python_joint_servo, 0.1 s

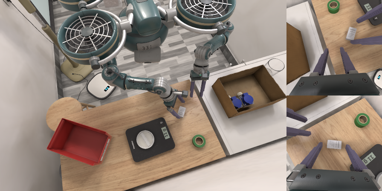R joints 86 10 -83 73 78 -64 -168, 455 66 49, 32 41 -85, 79 -61 0, 80. L joints 74 56 -68 121 -116 81 47, 410 172 60, 51 -14 -85, -26 -97 0, 40. Torso joints 398. Camera 651 -150 838, -38 6 -92, 29 96 -6
right.servo_j([1.503, 0.168, -1.442, 1.282, 1.363, -1.125, -2.934])
right.gripper.move(0.080)
left.servo_j([1.300, 0.974, -1.179, 2.108, -2.030, 1.409, 0.825])
left.gripper.move(0.040)
torso.move(0.398)

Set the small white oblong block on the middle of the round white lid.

right.servo_j([1.501, 0.170, -1.444, 1.289, 1.354, -1.121, -2.919])
